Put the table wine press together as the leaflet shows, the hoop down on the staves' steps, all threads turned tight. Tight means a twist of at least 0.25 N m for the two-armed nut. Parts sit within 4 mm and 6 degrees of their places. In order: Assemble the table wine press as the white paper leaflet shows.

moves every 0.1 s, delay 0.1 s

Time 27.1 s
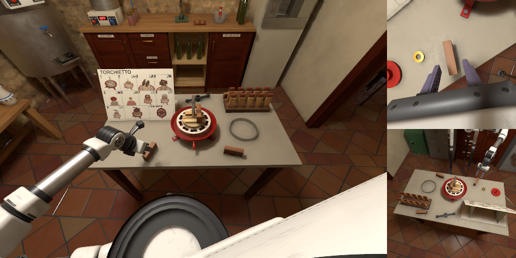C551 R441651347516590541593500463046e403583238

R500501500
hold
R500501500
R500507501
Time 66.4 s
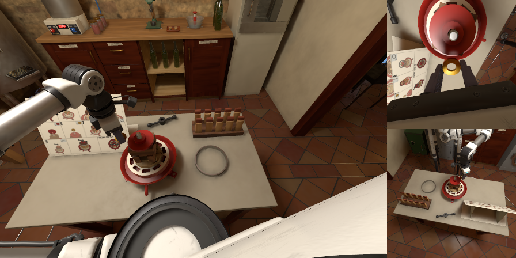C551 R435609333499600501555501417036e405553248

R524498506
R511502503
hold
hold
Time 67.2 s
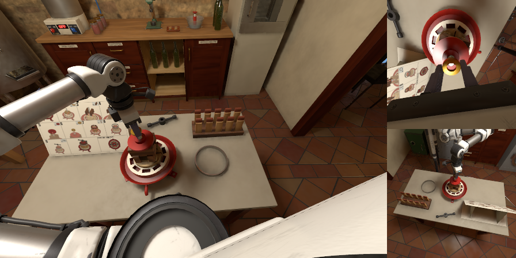C551 R447608337500600501555500417036e406550256

R500510500
R500513500
R500516500
R500514500
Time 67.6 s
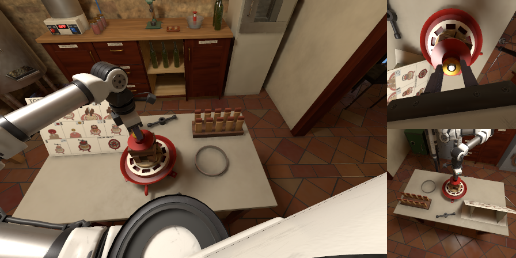C551 R447614337501600501555500417036e405554256

R500510500
R500505500
hold
hold
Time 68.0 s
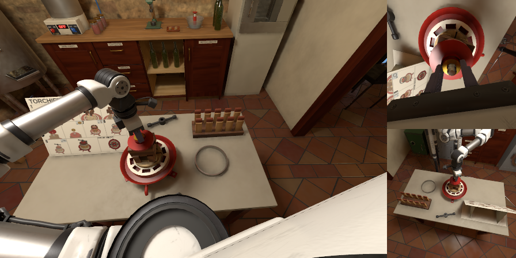C550 R447616337501600501555500417036e405555257

R500501500499500500511
hold
hold
hold
hold
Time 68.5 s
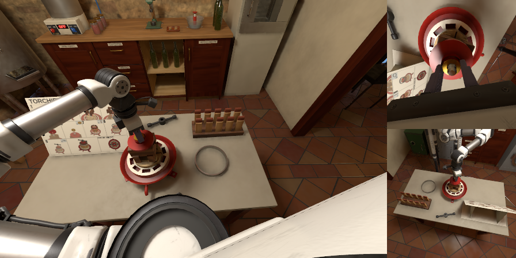C551 R447616337501600500555500417036e405555257

hold
hold
R500500500
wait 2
R501491501
R504482503
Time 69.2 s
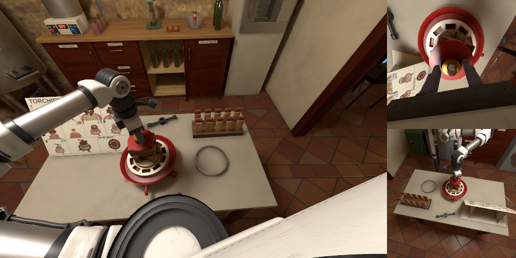C551 R447616337501600500555499417047e405555257

R513481511501502500500
R524488520500505500500
R535499530500509501500
R543509536500513501491
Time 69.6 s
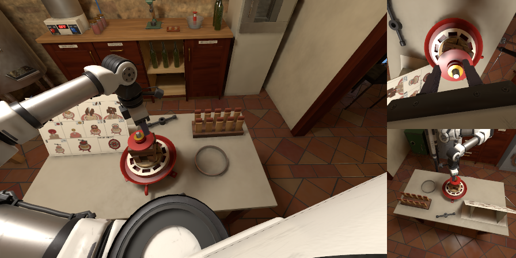C550 R454610343501600500551500414047e407551263

R546516538500515500500
R545520539500515500500
R545522539501516500500
R545522539501516500500
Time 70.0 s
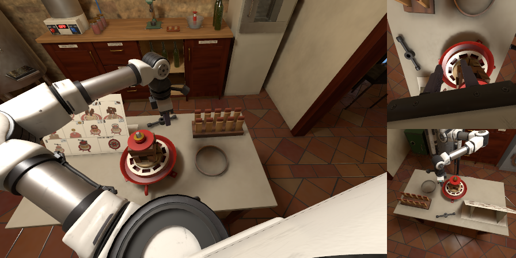C551 R476618361500600500528500404038e417555294

R545521539501515500500
R544520539501513500500
R542520537501510500500
R539520533501506500500
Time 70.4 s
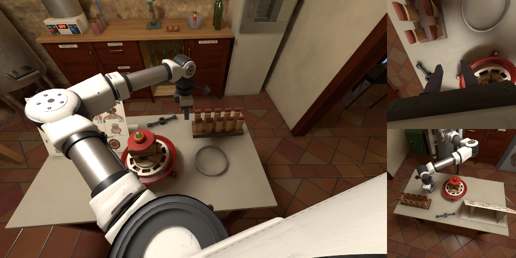C551 R495627377500600500510500400038e431561314

R529518524501503500500
R517515514
R507508507
hold
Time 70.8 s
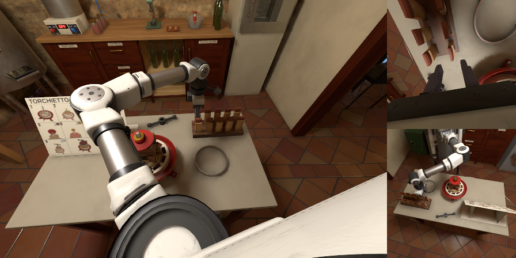C551 R504633385500600500507500400038e440565322

hold
hold
R502506499
R504512498
R504519498
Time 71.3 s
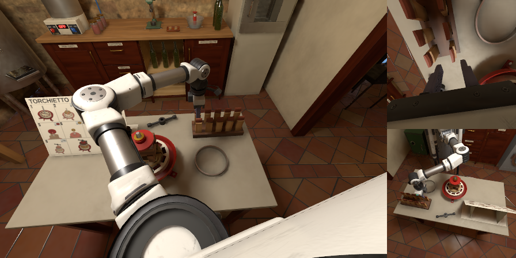C551 R505633385500600501507501400038e440565322

R502523499500501500462
R500521499
R500514500
R500507500
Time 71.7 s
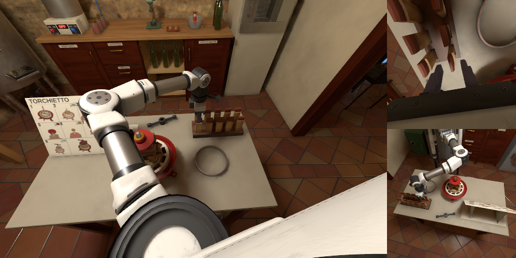C551 R506642384500600500506500400038e440570323

hold
hold
hold
hold
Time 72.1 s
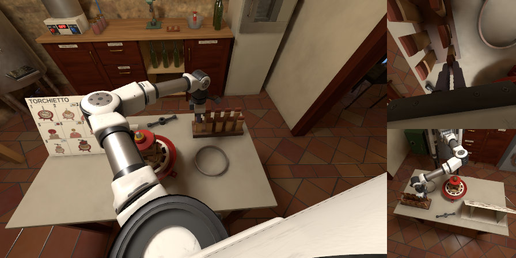C551 R506644384500600500506500400008e440571323

hold
R500489500
R499477500
R495465499500501500500
R489459498499503500500
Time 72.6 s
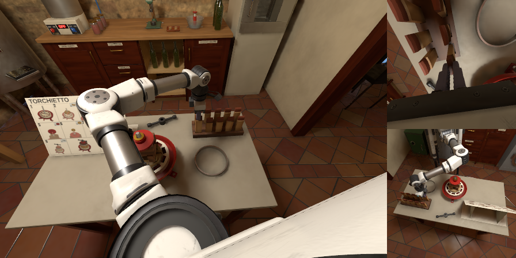C551 R505637384500600501506501400008e440568323

R473464496499509500500
R458475493500515500500
R446487490500520500500
R439494489500524500500
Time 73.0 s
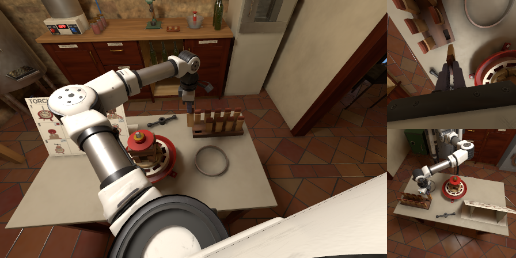C551 R489624381500600501485501401008e429561313

R437498487499526500500
R437498485499527500500
R438496483500528500500
R439494481500528501500
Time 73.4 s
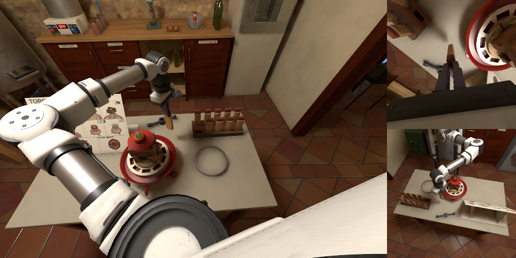C551 R462622375500600501448501414008e416562296

R441492477500527501500
R444490474500527500500
R447488468500526500500
R453488461500524500500
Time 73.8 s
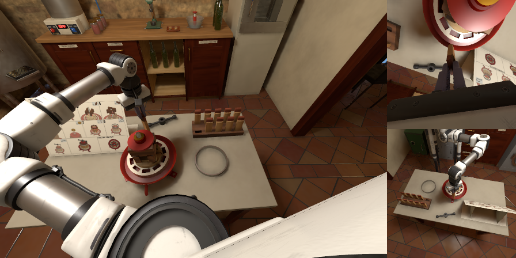C551 R437618364500600501419500441008e408563278

R464490452500521500500
R476494446500517500500
R492502444500510500500
R505510448
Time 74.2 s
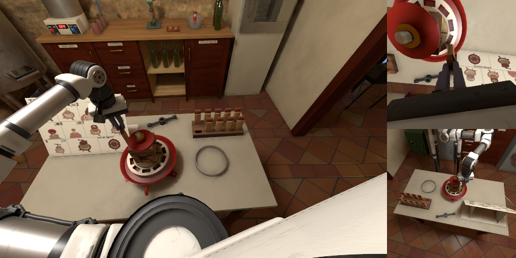C551 R426616345499600503408500462008e404563260

R511514463
R511514479
R507509491
hold
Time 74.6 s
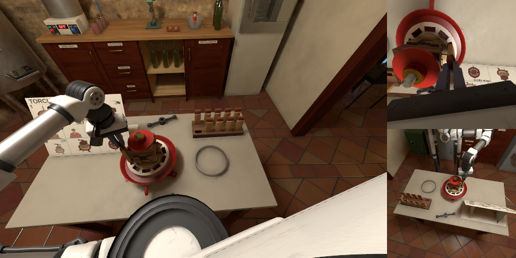C551 R430621331499600502407500463008e403565244

hold
hold
R500505501
R501510501
R501515500
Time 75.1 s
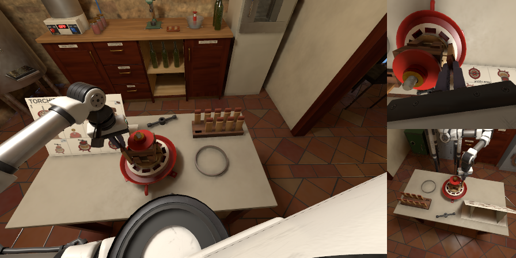C551 R430623331499600502407500463008e403566244

R501517500
R500515500
R500511500
R500506500
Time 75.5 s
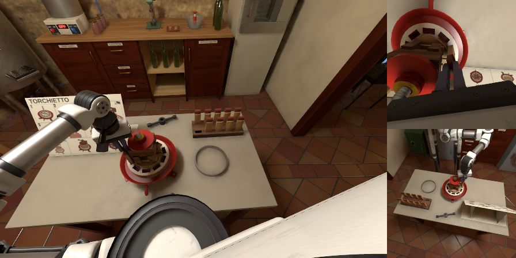C551 R430628331500600502407500463008e402569244

hold
hold
R500502500500501499510
R500502500500501499504
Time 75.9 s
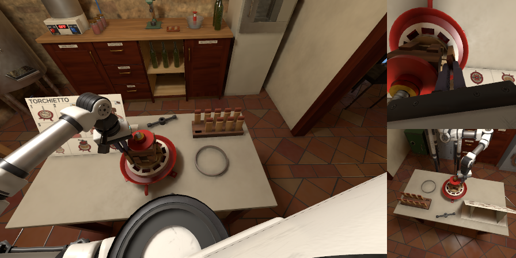C551 R430630331500600502407501463008e402570244

hold
hold
hold
hold
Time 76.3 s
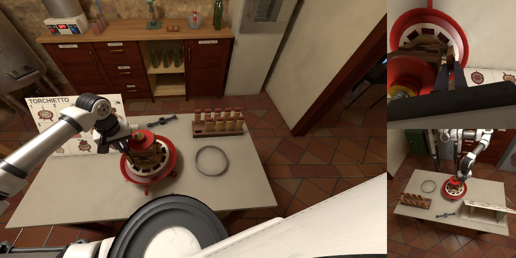C551 R430630331500600502407501463012e402570244

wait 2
R501489500
R501476502
R504463508
R510459516500499500500
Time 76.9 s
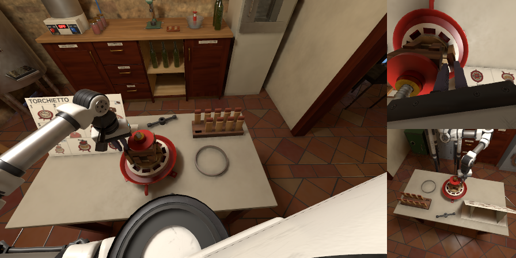C551 R430623332500600502407501463012e403565245

R522467529499496500500
R532481540499492501525
R541495546500484501500
R546505546500477500500
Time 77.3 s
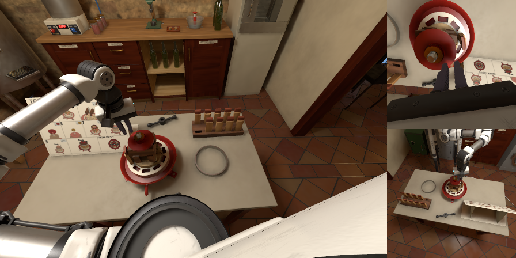C551 R441611345500600501411500455012e405558265

R549510544500472500500
R551512543500469500500
R552514542500467501500
R552514541500466500500
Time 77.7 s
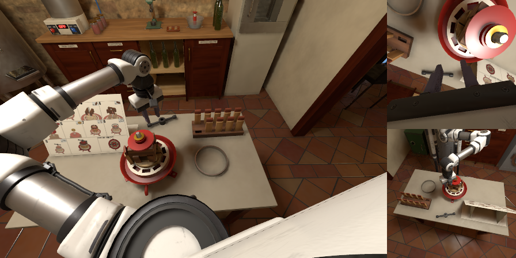C551 R460615362500600500432500426037e412556285

R552515540500467500500
R553515540501468500500
R553516540501469500500
R551517540501472500500
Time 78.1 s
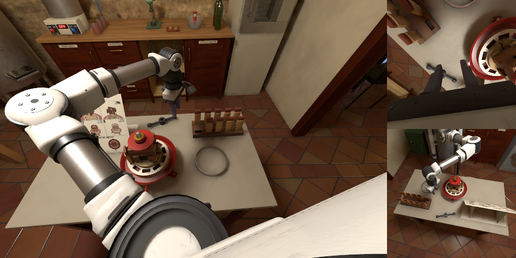C551 R482621379500600499475499403037e427556308

R547518540501480500500
R542519537501487500500
R530519528
R517517518
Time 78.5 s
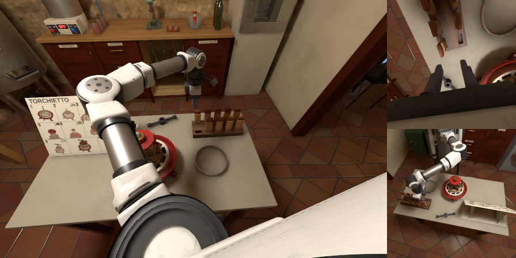C551 R503628395500600499506499400037e446561326

R507511509
hold
hold
hold
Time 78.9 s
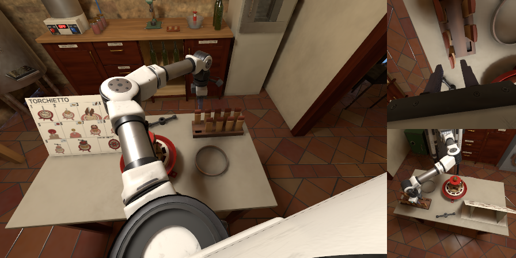C551 R508633400500600499507499400037e452565330

R499506501
R499513501
R499520501
R499523500501500500462
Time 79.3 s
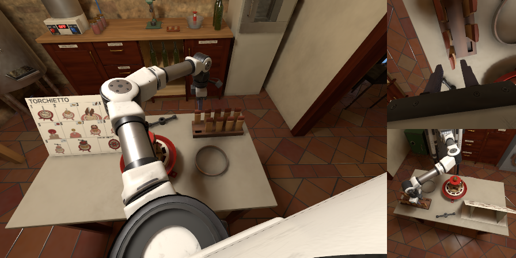C551 R508635400500600500507500400037e452566330

R500520500
R500514500
R500506500
R500502500
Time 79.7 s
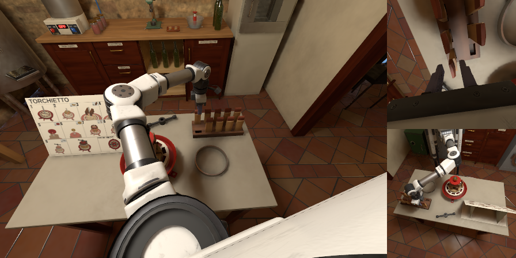C551 R507644400500600500507500400019e452570330

hold
hold
hold
hold
R500489500
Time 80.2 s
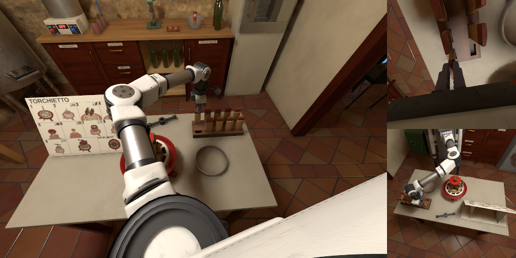C551 R507644400500600500507500400008e452570330

R500476499
R500460494
R500450485499501500500
R499449471499504500500
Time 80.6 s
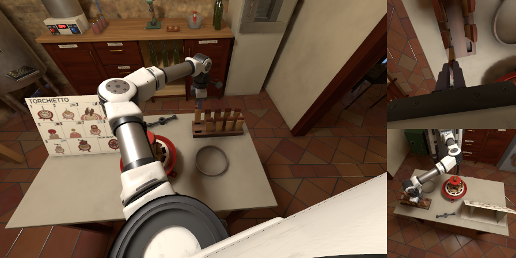C551 R507629397500600501506501400008e449562328

R497455458500507500500
R492465448500510500500
R488473443499511500500
R484481440499512500500
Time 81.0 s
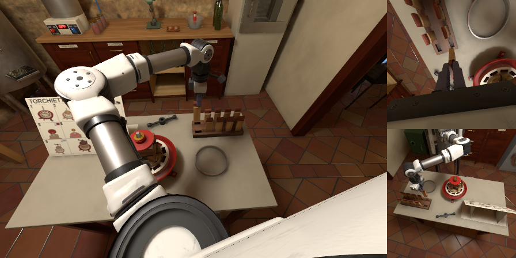C551 R504613377500600502493502400008e437551316

R480485440499513500500
R476489440499513500500
R472492441499513500500
R468496443498513500500
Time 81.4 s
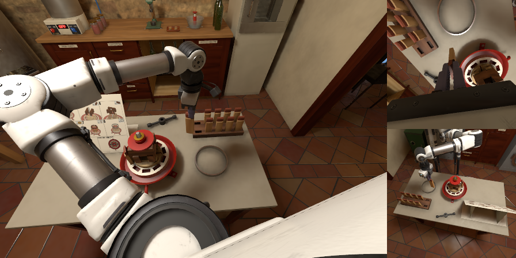C551 R494608351500600502474502403008e421547297

R464498445498513499500
R460500448499513499500
R457502451500512500500
R453504456499511500500
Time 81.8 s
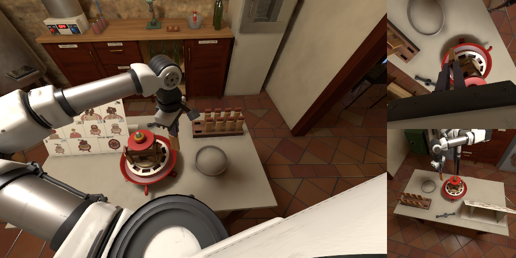C551 R480607332500600502459502409008e411550278

R449507461499510500500
R445511469499507500500
R442515478500504500500
R443520493500502500500
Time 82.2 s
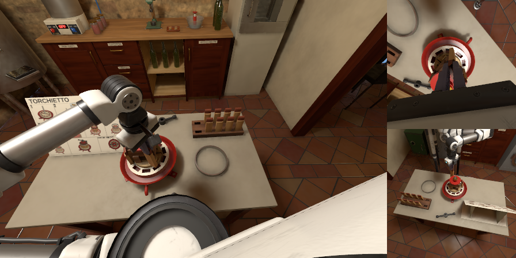C550 R454612316500600501448501415008e403563241

R449523506
R465522512
R481518512
R492511508
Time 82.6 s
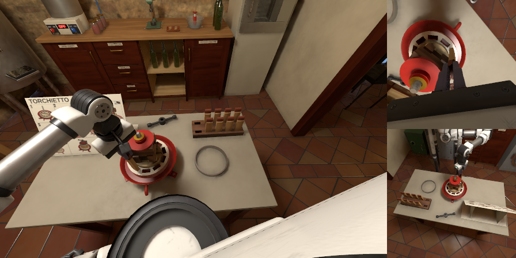C551 R439620319500600501447501415008e403570236

hold
hold
hold
R502503501
R503507502
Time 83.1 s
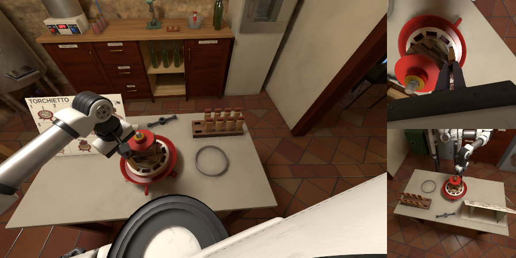C551 R438621320500600501447501415008e403571237

R503509501
R501509500500499500500
R500511500
R500515500
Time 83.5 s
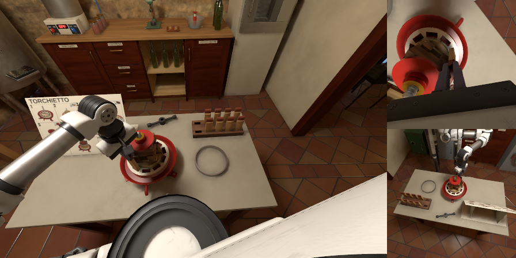C551 R439626321500600501448501415008e403573238

R500513500
R500508500
R500504500
hold
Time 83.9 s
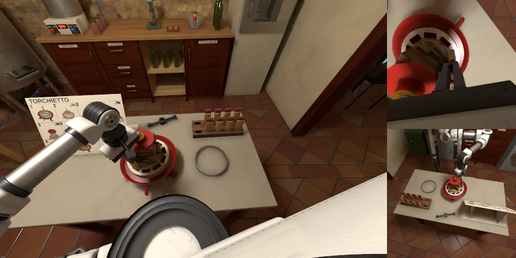C551 R439630321500600501448501415008e403574238

hold
R500501501499500500510
R500501500499500500504
R500501500
hold
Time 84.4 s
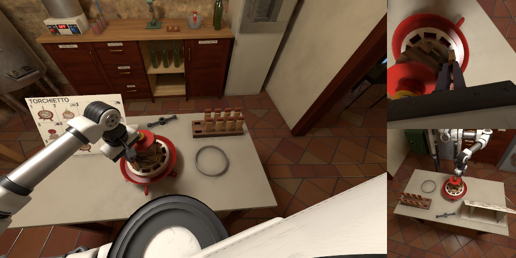C551 R439630321500600501448500415008e403574238

hold
hold
hold
hold
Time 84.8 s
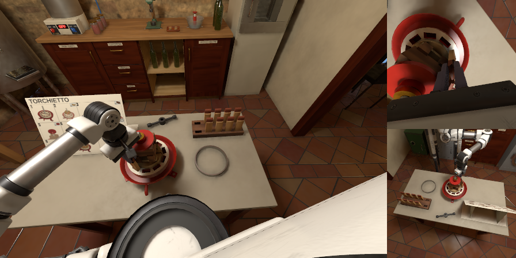C551 R439630321500600501448500415012e403574238

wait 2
R500488500
R501475501
R506462504
R514458508
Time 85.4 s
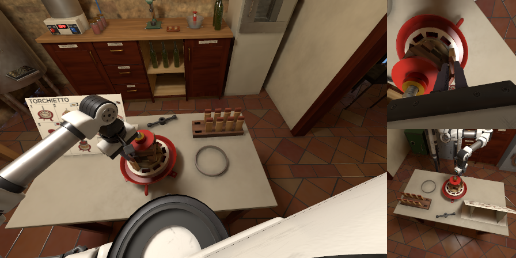C551 R440620322500600501448501414012e403569240

R528467516
R541483524500499500525
R550500531500495500500
R554512535500490500500
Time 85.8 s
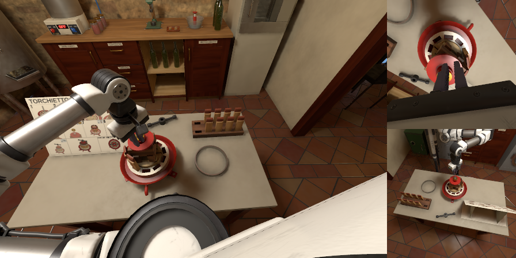C551 R453611329499600501449500414012e403563251

R555518537500486500500
R554520538501484500500
R553518540501484500500e524503567
R552515541500483500500
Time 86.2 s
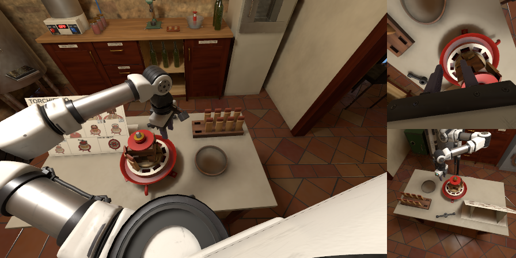C551 R479620347499600500471500404037e412560287

R552512544500483500500
R551509546501483500500
R550508547501484500500
R548509548501486500500
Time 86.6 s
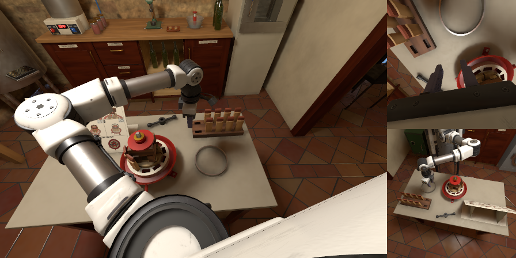C551 R499623363499600499492499400037e424560307

R546513547501489500500
R541517543501493500500
R530519531
R518517519
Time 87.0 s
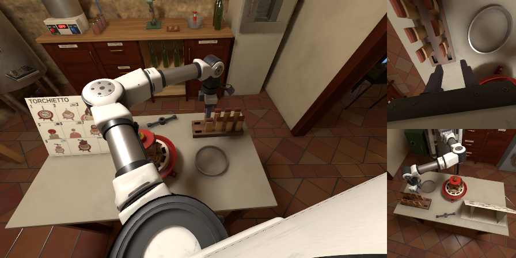C551 R518629381499600499506499400037e445563325

R507511509
R501504503501499499500
hold
R500500500501500500500
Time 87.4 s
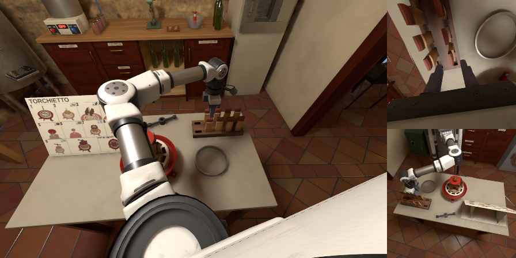C551 R521632385500600500507500400037e450566329

hold
R500501500
R499506501
R500512501
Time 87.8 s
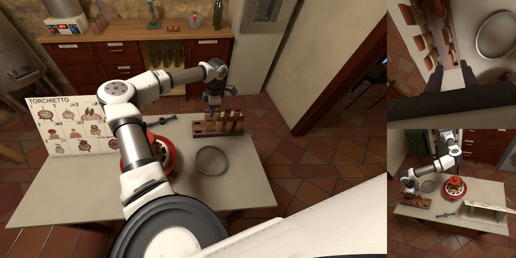C551 R521633385500600501507501400037e450567329

R500519501
R500523500500500500463
R500520500
R500514500
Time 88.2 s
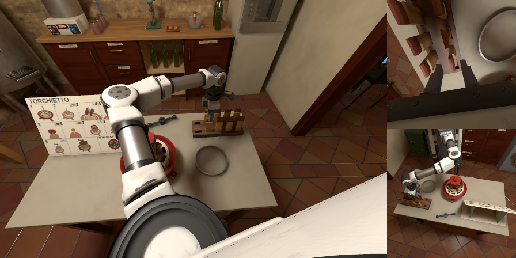C551 R521641385500600500507500400037e450570330

R500507500
hold
R500500500
hold
